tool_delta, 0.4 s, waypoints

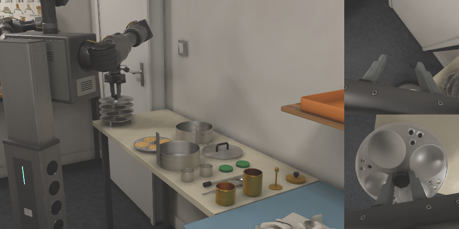R -313 500 2121, 0 100 0, 86 0 -51, 29. L -622 377 2328, 15 91 39, 94 0 -35, 60. Base. Camera 1455, 0 28 96, 100 1 0

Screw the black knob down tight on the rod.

R501500502500500604472 L499500500500500500500 B500500500
